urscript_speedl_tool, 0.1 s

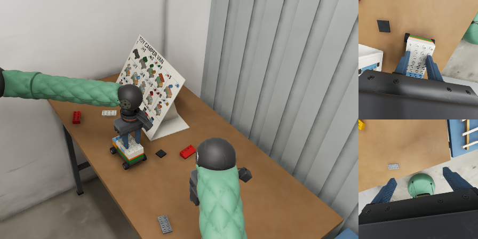R 106 737 499, 0 100 0, 46 0 -89, 110. L -130 890 902, 0 100 -1, -79 -1 -61, 38. Base. Camera 993, 3 65 76, 100 -5 0

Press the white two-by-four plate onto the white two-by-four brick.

speedl(in_tool([0.000, 0.000, 0.000, 0.00, 0.00, 0.00]), a=5) # right
rq_move(0) # right
speedl(in_tool([-0.048, -0.002, -0.106, 0.07, -0.04, 0.09]), a=5) # left
rq_move(75) # left
set_base([0.000, 0.000, 0.00])
